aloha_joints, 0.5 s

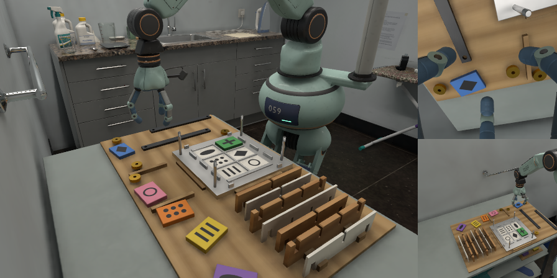R joints 15 40 85 2 49 -47, 540 -148 138, -1 0 -100, 86 51 -1, 77, tips 0 -46 146, 40 23 146, -40 23 146. Torso joints 291. Base. Camera 964 469 446, -64 -61 -46, -69 73 -1
[0.261, 0.694, 1.484, 0.041, 0.858, -0.818, 0.54, 0.000, -0.046, 0.146, 0.040, 0.023, 0.146, -0.040, 0.023, 0.146, 0.291, 0.000, 0.000, 0.000]

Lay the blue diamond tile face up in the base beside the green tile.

[0.347, 0.962, 1.089, 0.046, 0.979, -1.655, 0.54, 0.000, -0.046, 0.146, 0.040, 0.023, 0.146, -0.040, 0.023, 0.146, 0.291, 0.000, 0.000, 0.000]
